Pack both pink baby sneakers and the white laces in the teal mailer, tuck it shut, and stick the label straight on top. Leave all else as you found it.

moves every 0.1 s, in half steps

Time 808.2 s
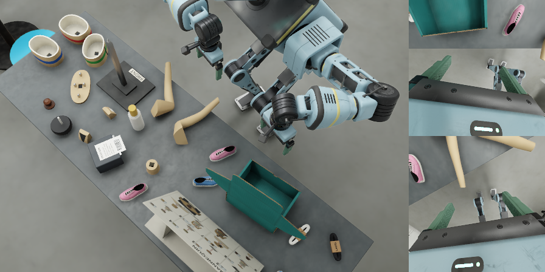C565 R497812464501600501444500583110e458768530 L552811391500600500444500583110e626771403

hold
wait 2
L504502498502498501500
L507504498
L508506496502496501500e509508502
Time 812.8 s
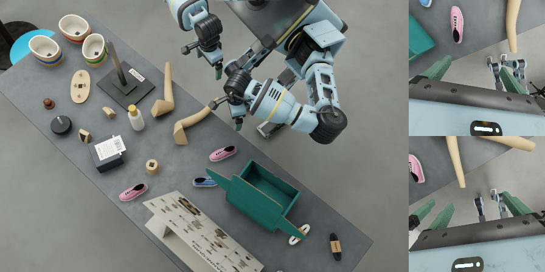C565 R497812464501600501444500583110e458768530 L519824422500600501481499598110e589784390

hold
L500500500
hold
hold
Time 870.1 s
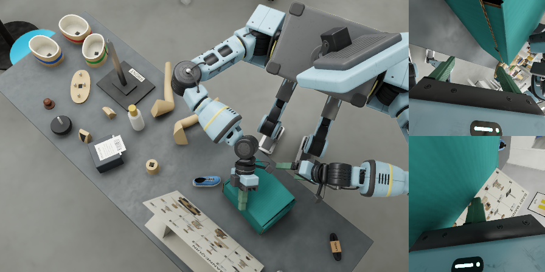C565 R524836337494562422539429441000e477789437 L565840374439573532428433515095e676799351

R497482498 L502480501500500500460
R493460497502498501540 L500456500502502501460
R479446501504496508540e498456512 L497436498500504500460
R463452508509494517540 L492432491497506498460
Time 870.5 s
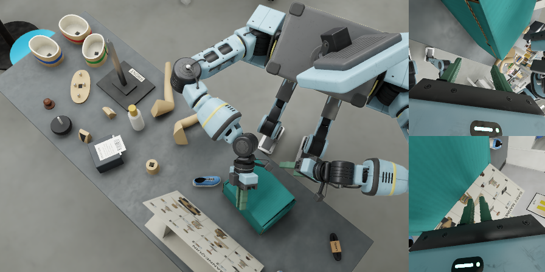C565 R522829336494563422541431441020e477784438 L565832374440573533428433516060e675796351

R439474525515488535538 L474450472488514496460e457470493
R418500542521480550500 L455476451482522493460e431476491
R406514550525478558500 L445496438479528491468e412486491
R405518555527478562500e482486539 L444504435476528491500e408488496
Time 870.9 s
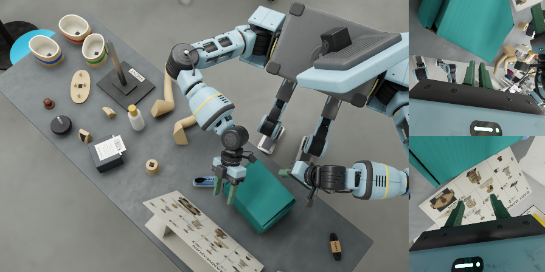C565 R505827345480569430569459440058e474775446 L556824364449579533429439535003e661791350

R407518556528478561500e476506540 L456514449481522492500e426494500
R407518559531478558500e472518542 L471522466487514494500e453502501
R408516560530478555500e475516544 L487536484e477512500
R413516561531478551500e475518547 L498546496497502500500e501520498
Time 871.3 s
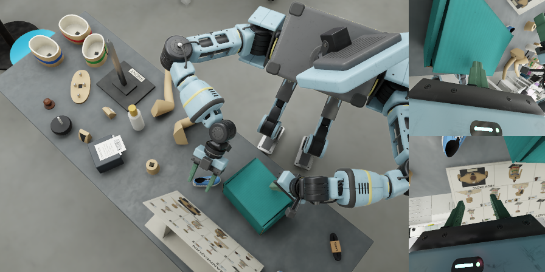C565 R485831357460570441586507450058e469778456 L549829356456584530431446549000e650791350

R414516562534480547500e477516548 L504544501
R415520565536480544500e478526547 L503536502
R415518568536482542500e480522551 L503522502
R418518570537484537500e481520556 L502508501
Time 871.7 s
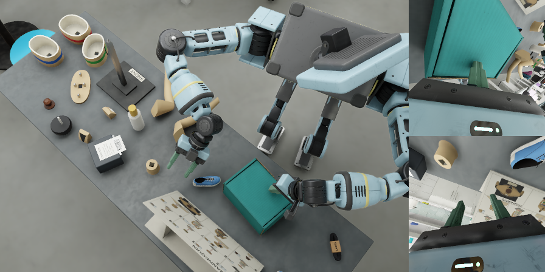C565 R466835372445568452583547471058e464782467 L550836356455584530432446550000e651795349

R421516570535484533500e483524556
R421516570533486532500
R421516573533486529500e488524562
R423514574533488526500e491528562
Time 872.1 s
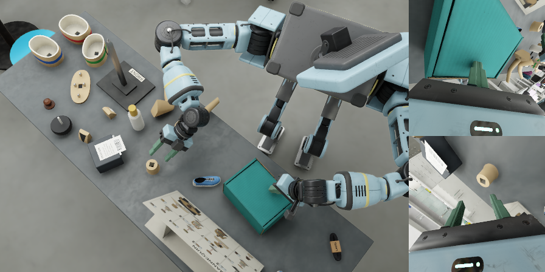C565 R448838388434565462571570496058e460788481 L550836356455584530432446550000e651794349

R423514574532490523500e495522560
R424514570532490521500e497522559
R428516561528490520500e500526554
R437520550523492516500
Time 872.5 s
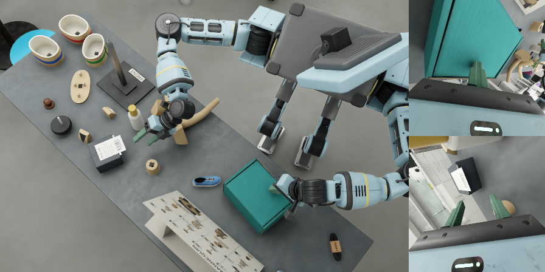C565 R431842403426561471558579519058e460793494 L550836356455584530432446550000e651795349

R455520528515496510500
R470520509506498505500
R486514499
R496504499
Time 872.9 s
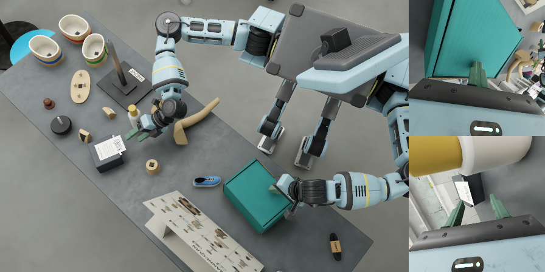C565 R424846407424559473553581526058e460795496 L550836356455584530432446550000e651795349

hold
hold
hold
R483498492 L501484498
R466498485 L502462491503502500500
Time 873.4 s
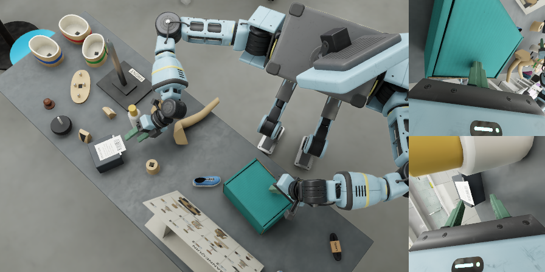C565 R423845406424559473553581526058e460795496 L550835356455584530432446550000e651794349

R457498483 L503448467505506507500
R455498482 L511452442508510512500
R461498484 L515464420513514516500e490512500
R469500491500500500460 L516474410516518518500e475514503
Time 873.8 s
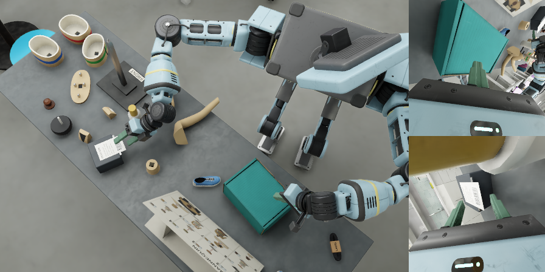C565 R413845402424559473554581526058e459794492 L552825345452578539440438550000e650795349

R481500495500500500460 L512480418515516517500
R494500498500500500460 L512484428512514514500
R500500500500500500464 L511488442508510512500
L508490458505508509500
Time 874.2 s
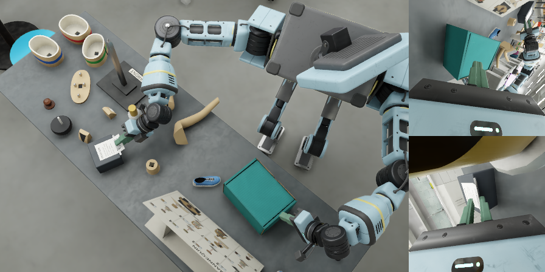C565 R411845402424559473554580526007e459794491 L554821328448568552453427550000e640797351

L503494477
L501498493
hold
hold
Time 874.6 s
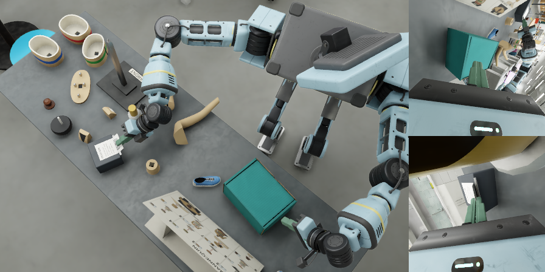C565 R411845402424559473553581525000e459794491 L555820325448567554456425550000e636796352

R497480500
R494454498
R495432496
R504426495
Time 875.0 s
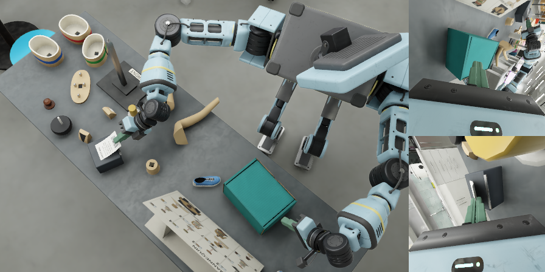C565 R410836401424559473554580526000e460792492 L555820325448567553456425550000e636796352

R532434495
R565446493499498502500
R587456493499496502500
R600464493500496500500
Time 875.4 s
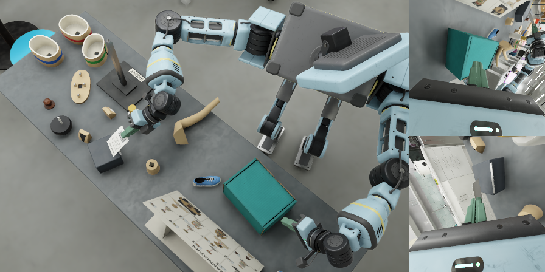C565 R423824400424559472553581526000e460790493 L555820325448567553456425550000e636796352

R606468493500496500500
R606468493500496500500
R607470491501496498500
R607470488501496498500
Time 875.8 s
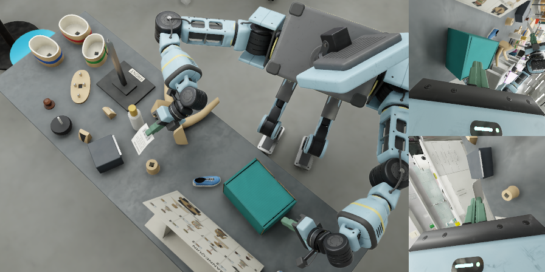C565 R446817399425559469552581528000e460786488 L555820325448567553456426550000e636796352

R607472485500496500500
R606476483500494500500e514462437
R607480478e518456430
R607482475500496500500e524462419
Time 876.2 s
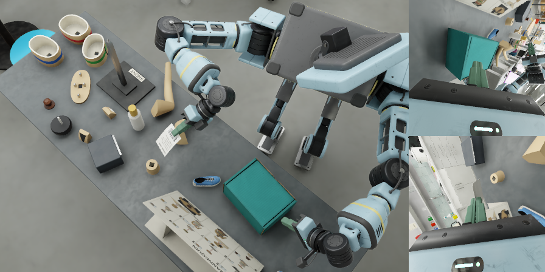C565 R470811395426559467551581530000e463778475 L555820325448567553456426550000e636796352

R608486471501494498500e532460415
R606488467501494498500e542456413
R604490463500496500500e551460408
R602496459500496500500e557470407
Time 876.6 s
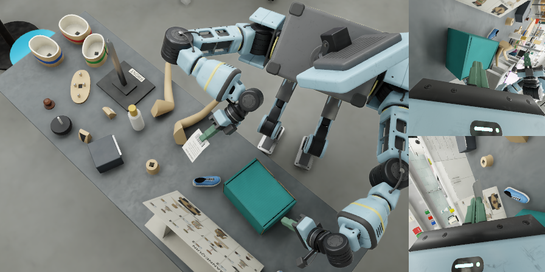C565 R493808388428559464549581532000e472770455 L555820325448567553456426550000e636796352

R600502452500494500500
R595504445500494500500
R592508440498494499500e574484421
R590512436500494500500e579484427
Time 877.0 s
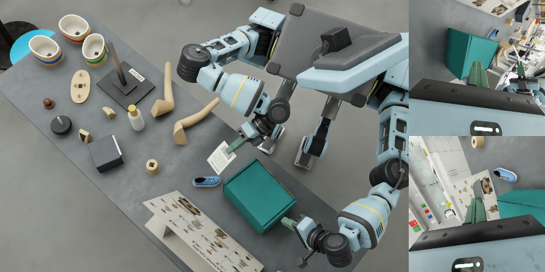C565 R515809376429559461548581534000e487766436 L555820325448567553456426550000e636796352

R588514432500494500500e579498430
R582518430500494500500
R573518431500494500500
R564516436
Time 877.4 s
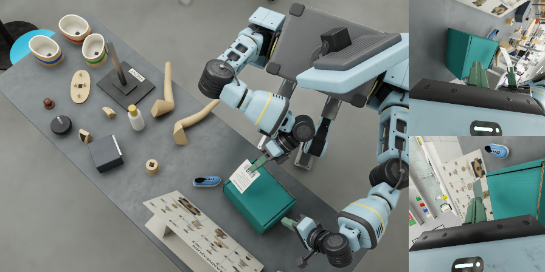C565 R533813361430559459547581536000e504767421 L555820325448567553456426550000e636796352

R546512452498496499500
R529508470
R512504484
R504502495
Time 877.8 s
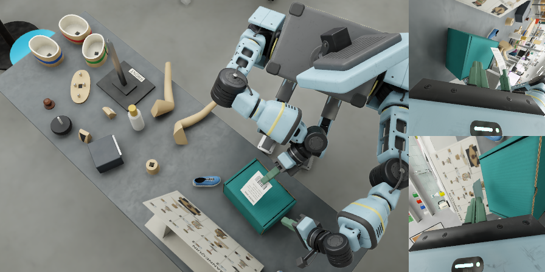C565 R541815354431559457546581537000e512769416 L555820325448567553456426550000e636796352

hold
hold
R499512502499498502500
R499526502499496502500 L498500503
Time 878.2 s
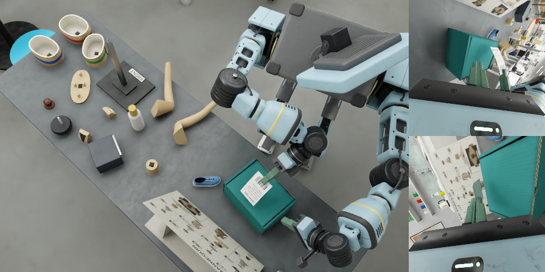C565 R541816354432558456546581537000e512770416 L555820325448567553456426550000e636796352

R503536505e504500498 L486504514
R510536510e514490498 L469506532
R516534512e514496496 L452510554
R516532512 L439514567
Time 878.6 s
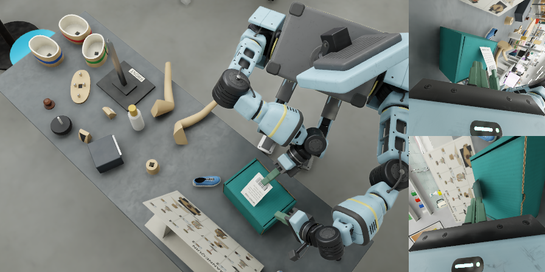C565 R542824356432558455545581537000e514770415 L548822333448567553456426550000e636797351

R512530510 L434514570
R509528507 L438520565500498500500
R508526506 L457528547e489512501
R506522505 L477538525e499514502
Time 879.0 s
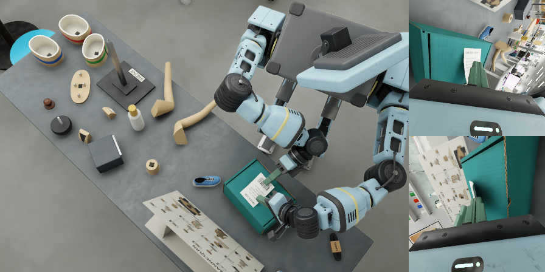C565 R545830358432558456545581537000e516773413 L536826346448567553455426550000e633801352

R503514502 L493536509
L499532502
L500528500
L500522500
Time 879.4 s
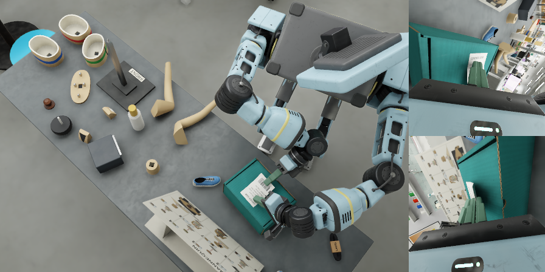C565 R545832358432558456545581537000e516774413 L535834347448567553455425549000e633804352

L500512500
hold
hold
R501496498500500500514 L501508498
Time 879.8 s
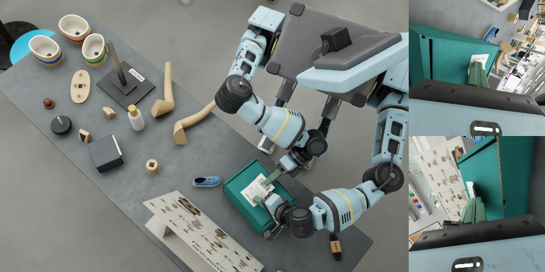C565 R545832358432558456545581537000e516774413 L535834348447566553456425549000e633805352

R500492497 L501510498
R498490499
R500490500
R514480508
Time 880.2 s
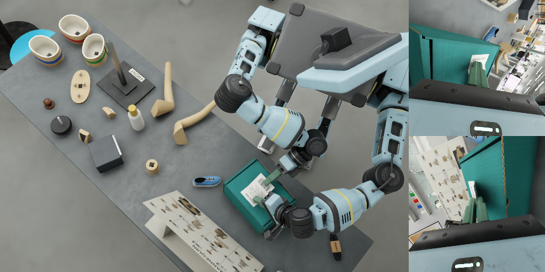C565 R544830357432558456545581537013e515773413 L535835348447566553456425549000e633805352

R529470518e522468505
R532464528501498498500e524452512
R517464534503496500500e503456518 L500506497
R477470538504490498500e462466531 L503490500
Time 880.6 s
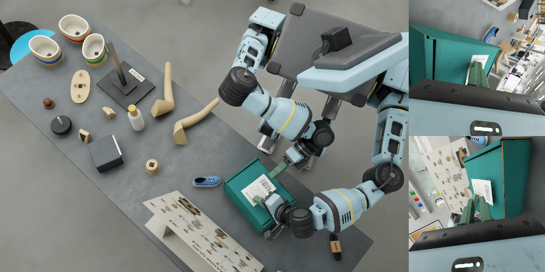C565 R549823363433559455545581538014e518766415 L535834348447566553456425549000e633805352

R444470545505486497500 L511472506
R426468551505482497500 L527474521
R422466556507480498540e394488574 L538496533
R425468552507482498540 L528522522
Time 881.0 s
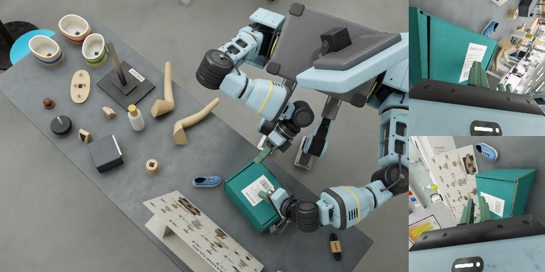C565 R535816374441562449541578547020e498760429 L540831352447567553455426550000e641804350

R433474546506484499535 L509534507
R450482534506488499500 L502526501
R467486522503494500500
R484494510
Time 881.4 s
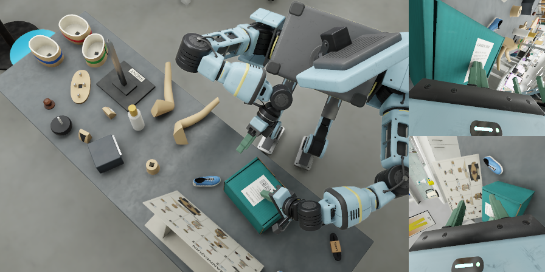C565 R523811382446564445536576554055e484760443 L542835353447566553456425550000e643807350

hold
hold
R501500498501500498500
hold
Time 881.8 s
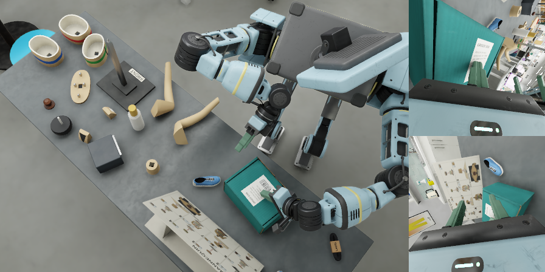C565 R523811382446565445537576554055e483760444 L542835353447566553456425549000e643807350

L503498502e501488498
L506478505
L517470514
L536484529
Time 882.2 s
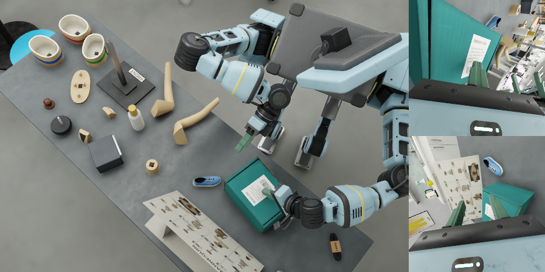C565 R523811382447565446537576554055e483760444 L544831354448567553455426550000e646804350

L536510529
R500500500 L519530515
L503532502
hold
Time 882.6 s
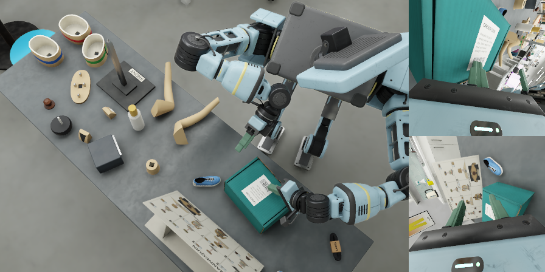C565 R523811382447565446537576554055e483760444 L548835358447566553456425550000e652807349

hold
hold
L498488499
L500466497500500500540e497472498
